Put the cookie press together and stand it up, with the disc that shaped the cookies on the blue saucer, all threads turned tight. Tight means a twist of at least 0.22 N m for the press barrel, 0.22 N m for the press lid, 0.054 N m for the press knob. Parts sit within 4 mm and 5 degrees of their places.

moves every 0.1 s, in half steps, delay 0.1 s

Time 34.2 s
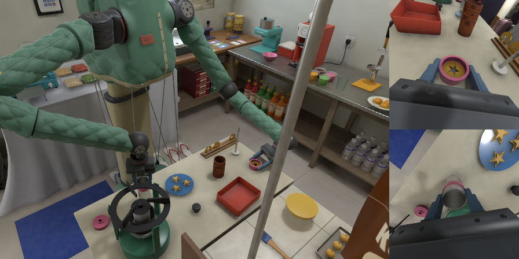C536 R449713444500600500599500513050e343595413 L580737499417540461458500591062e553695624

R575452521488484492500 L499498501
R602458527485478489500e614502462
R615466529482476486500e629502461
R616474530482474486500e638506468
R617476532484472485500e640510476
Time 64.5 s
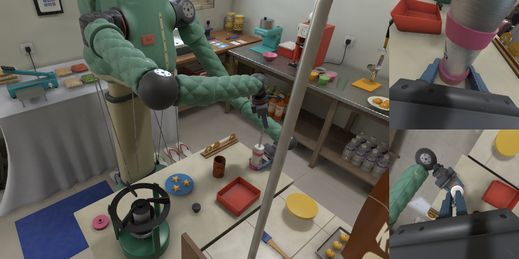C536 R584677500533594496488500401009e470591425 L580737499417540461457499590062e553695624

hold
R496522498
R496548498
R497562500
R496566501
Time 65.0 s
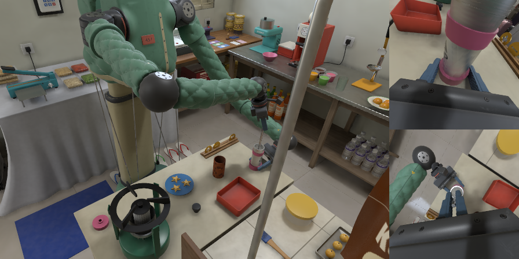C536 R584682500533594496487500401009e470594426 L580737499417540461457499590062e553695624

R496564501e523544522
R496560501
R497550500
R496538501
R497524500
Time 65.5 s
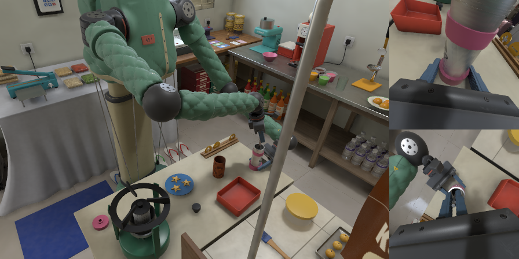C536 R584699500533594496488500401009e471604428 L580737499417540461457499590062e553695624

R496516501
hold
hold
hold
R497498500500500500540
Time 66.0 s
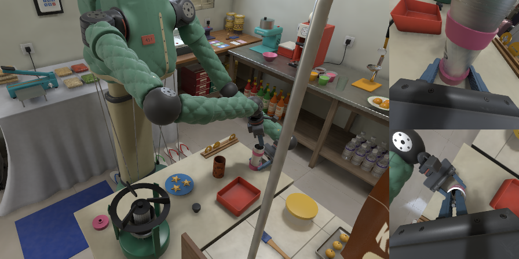C536 R584703500533594496487500401009e471607428 L580737499417540461457499590062e553695624

R497498500500500500540
R497498500500500500540
R497498500500500500540
R496498501500500500539
hold
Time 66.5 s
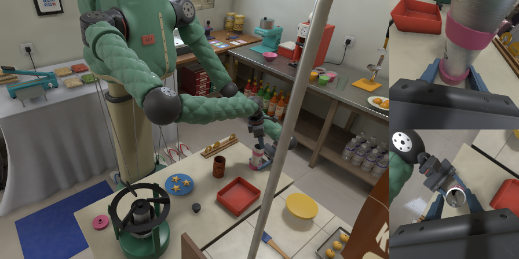C536 R584703500533594496488500401055e471607428 L580737499417540461457499590062e553695624

hold
hold
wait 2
R493484501
R483460502
R477444502e502474496
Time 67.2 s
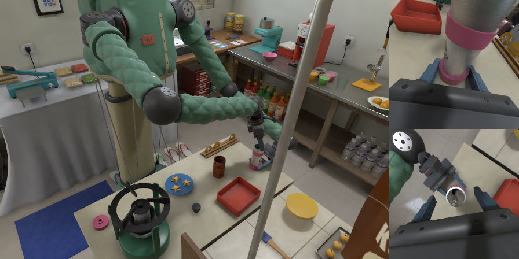C536 R584702500533594496487500401088e471606428 L580737499417540461457499590062e553695624

R477442502
R469456493499498501500
R452480479498494504500
R428498462497490506500
R406510450495490507500e442492466
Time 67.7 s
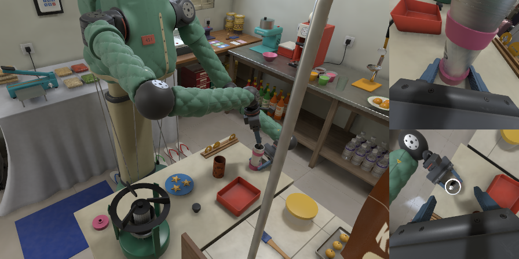C536 R576691498532595496490499401088e465599423 L580737499417540461457499590062e553695624

R391518445495492507500e431492462
R388522447495494507500e428500465
R389524452495498507500e429506469
R386526452497502506500e424510472
R388526456496506504500e423510475
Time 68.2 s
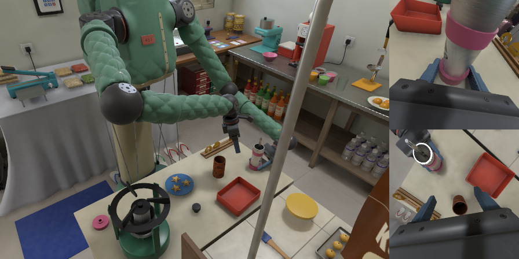C536 R548696484527596494496494400088e443596412 L580737499417540461457499590062e553695624

R386526457496508504500e419510476
R386526460497510503500e419514482
R384526461496512501500e416514484
R384524464496514501500e414516488
R384524467496514501500e410512490
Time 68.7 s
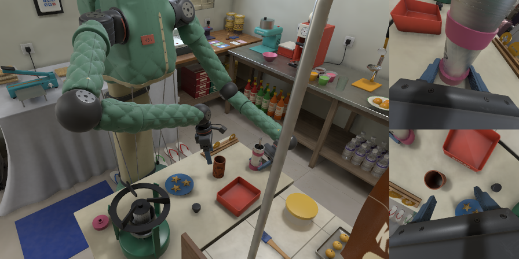C536 R518703473524596488488491401088e416598405 L580737499417541461457499590062e553695624

R383524466496514501500e405512494
R382524464497514500500e400510499
R383522466497512500500e398506503
R384520464496510501500e395500506
R383522463496506501500e393498513
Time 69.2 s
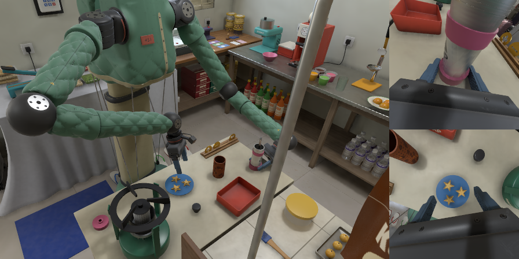C536 R487709463522596482476488404088e384601404 L580737499417541461457499590062e553695624

R389522463497502503500e383510522
R386520457498498504500e375508532
R385520453497492506500e378494535
R389520449497484508500e387490539
R391520445499476511500e396482543
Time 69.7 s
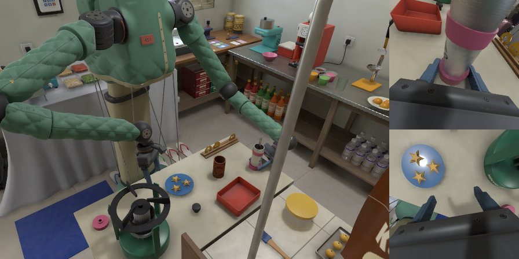C536 R456715452520596479476484404088e348600412 L580737499417541461457499590062e553695624

R394520439502468514500e414472539
R399520432502458517500e423476540
R403520428503450519500
R410520427506444519500
R420520426508440517500
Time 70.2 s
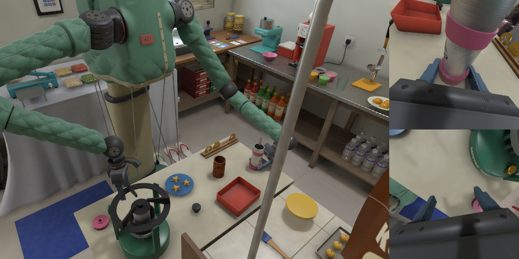C536 R429720435512598486512485402088e319594426 L580737499417541461457499590062e553695624

R430522428508436517500
R440524433509436516500
R456524448509448510500
R469524463507462507500
R484516479504480504500
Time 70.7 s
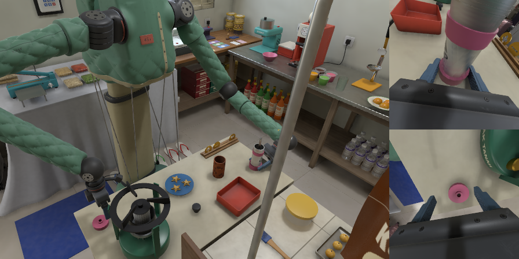C536 R411727418502600498563497422088e312591430 L580737499417540461457499590062e553695624

hold
hold
hold
hold
hold
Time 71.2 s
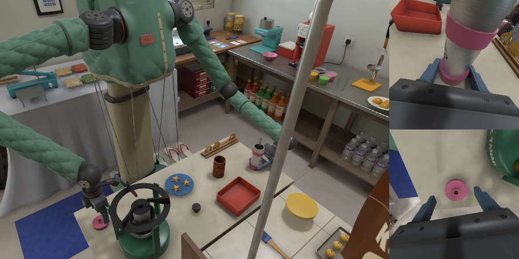C536 R410729415500600500569500428088e313591430 L580737499417540461457499590062e553695624

R497502500
hold
R497502500
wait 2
R493516495
R491532490
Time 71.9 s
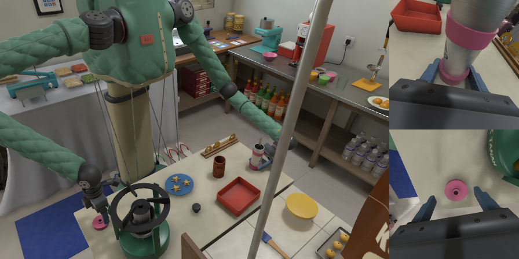C536 R410729415500600500569500428088e313591430 L580737499417540461457499590062e553695624

R491538490
R495536494
R497532497
R497528500
R497518503
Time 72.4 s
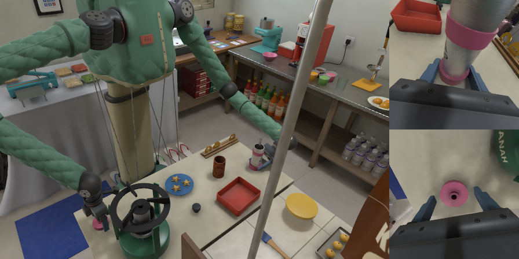C536 R409739413500600500569500428088e318594426 L580737499417540461457499590062e553695624

hold
hold
hold
R497500500500498500467
hold
R497500500500500500500
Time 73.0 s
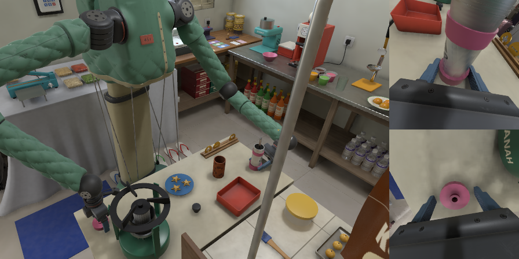C536 R409740413500600500570500429088e319595426 L580737499417540461457499590062e553695624

hold
hold
hold
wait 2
R499478501499500499490
R505458509497498497500
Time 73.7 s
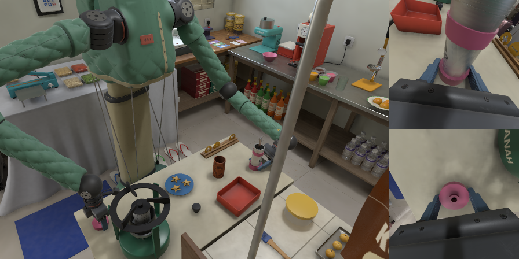C536 R409740413500600500570500428063e319595426 L580737499417540461457499590062e553695624

R525454534492490494500
R547460558485484492500
R565464576481478490500e534510478
R575470580479474489500e553514466
R585470582481470490500
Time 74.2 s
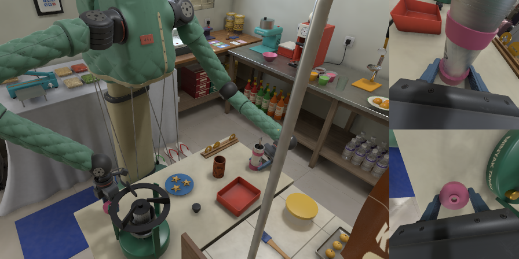C536 R420728426507599488578487439063e317593427 L580737499417540461457499590062e553695624

R589470581482468492500
R589470576485468495500
R593468570488468495500
R596466565489468497500e614526451
R602464562490466498500e629520449
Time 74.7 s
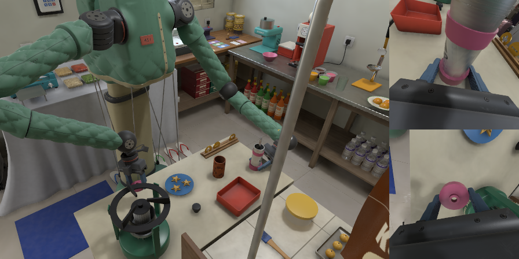C536 R446720447518596477591475468063e334600417 L580737499417541461457499590062e553695624

R603462555493466501500
R605462551494466503500
R608460548496464504500e648502464
R607460541498464504500e643490471
R610460538500464503500e644482478
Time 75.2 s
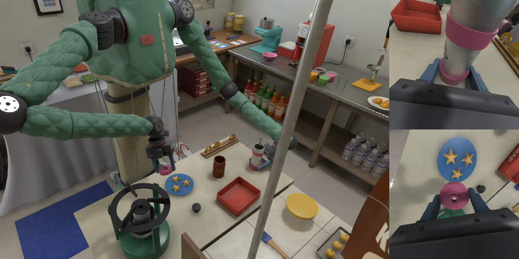C536 R475710461523595478597476501063e366603406 L580737499417540461457499590062e553695624

R610460538501464504500
R610460536501464504500
R609460534501464504500
R611462534503464503500e633466504
R611464534503464503500e631466511
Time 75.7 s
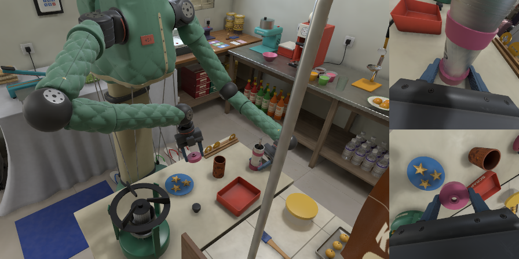C536 R506699471525596487592480533063e400596403 L580737499417540461457499590062e553695624

R611466534503464503500e625470516
R610468536503464503500e622472522
R609470537503464500500e616476527
R611470540501464499500e620478535
R613474541499464499500e620488540
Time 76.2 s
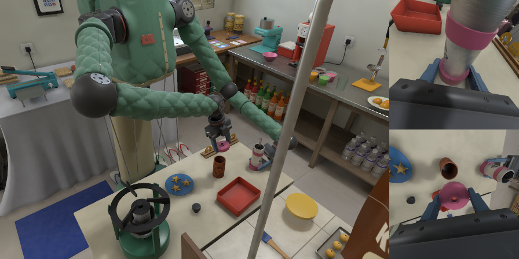C536 R537691480525597498576481562063e430587407 L580737499417541461457499590062e553695624

R611478545499464499500e615494544
R611482548497464497500
R609486550496466496500
R601494552496468496500
R588500547496472496500
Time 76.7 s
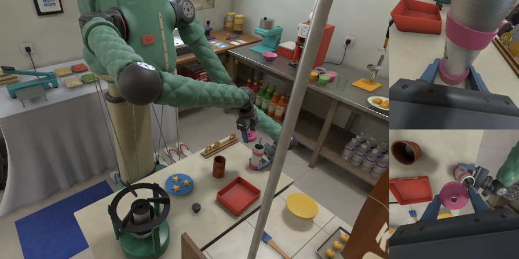C536 R569687493526597504552482584063e458583418 L580737499417540461457499590062e553695624

R566508537494480497500
R543512526496486496500
R518508514
R503502503
hold
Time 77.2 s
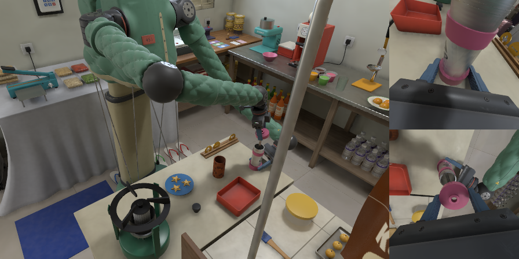C536 R582689500527596505538484591063e472586427 L580737499417540461457499590062e553695624

hold
R497498500499500501500
R497500500
R497504500
R496508501
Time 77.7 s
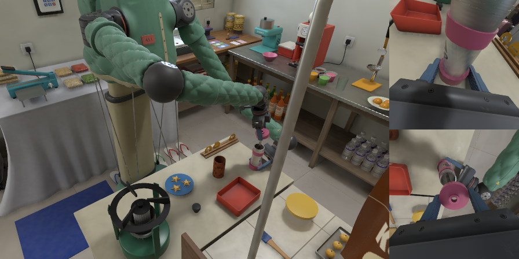C536 R582689500527596505539485591063e473586427 L580737499417540461457499590062e553695624

R496508501
R497508500
R497508500e518516514
R496510498e518516514
R496510498
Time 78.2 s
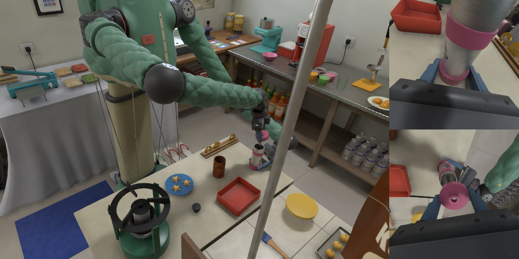C536 R582692501527596505538485591063e474587428 L580737499417540461457499590062e553695624

R494510500
R497508500
R497508500
R497508500
R494508500
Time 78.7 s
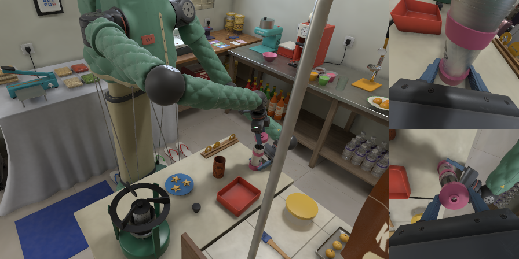C536 R582695500527596505539485591063e474589428 L580737499417540461457499590062e553695624

R494508500
R492508500
R492508500
R494508500
R497508500
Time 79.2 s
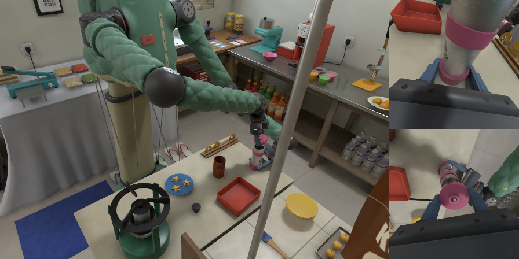C536 R582698500527596505539485591063e474590428 L580737499417540461457499590062e553695624

R496508501
R494506500498500510500
R494506500495500521500
R496506501495500518500
R494508503
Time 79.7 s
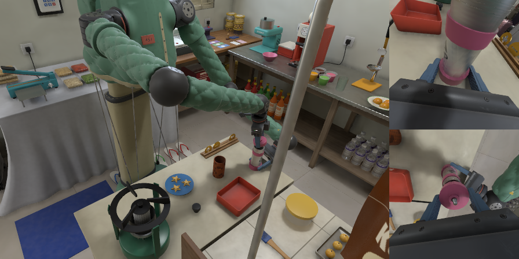C536 R581700500518598503540490591063e477591430 L580737499417540461457499590062e553695625

R493508498
R493508498501500499500
R496508498
R497510500
R496510501
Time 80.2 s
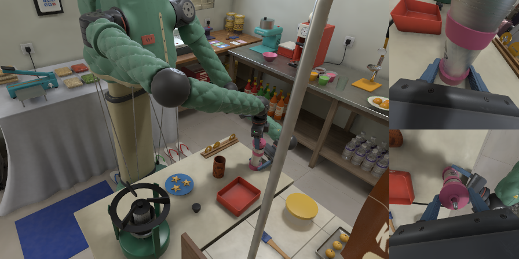C536 R581703500517599503540490591063e478592431 L580737499417541461457499590062e553695624

R496508501
R497508500
R497508500
R499506501499490499500
R501504501496476498500
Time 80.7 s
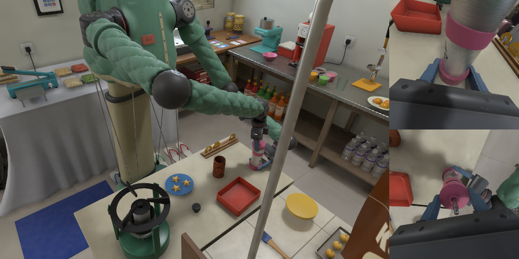C536 R581706500517599503539491592063e478594431 L580737499417540461457499590062e553695624

R503502500494470500500
R503500500493470501500
R500500500494468505500
R499500501494468508500
R497500500495468512500
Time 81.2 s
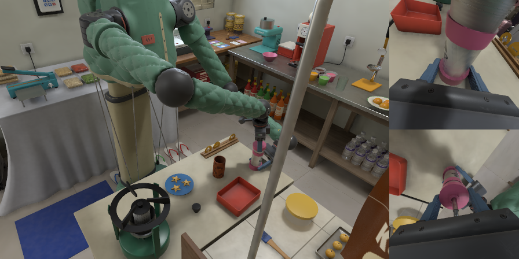C536 R582707500513599502512496599063e481593433 L580737499417540461457499590062e553695624

R497500500494470514500e534508532
R496502501494468514500
R496502501496470514500
R494504500498480510500
hold
